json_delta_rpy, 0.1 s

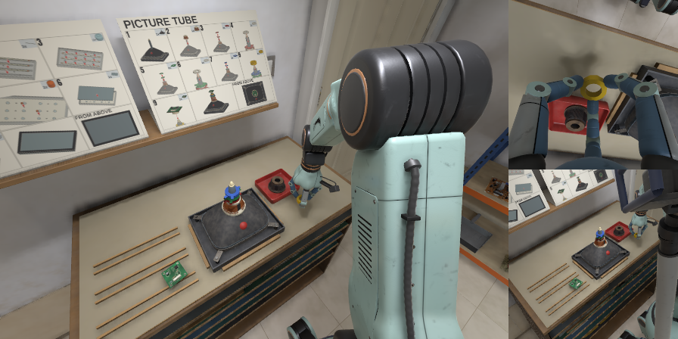R 360 -236 95, 0 0 -100, 26 96 0, 33, tips 0 -24 146, 21 12 146, -22 12 146. Base. Camera 47 165 662, 63 -40 -67, -54 -84 0

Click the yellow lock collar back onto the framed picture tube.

{"arm": {"position": {"x": 0.3, "y": 1.7, "z": 22.8}, "grip": 0.13}}
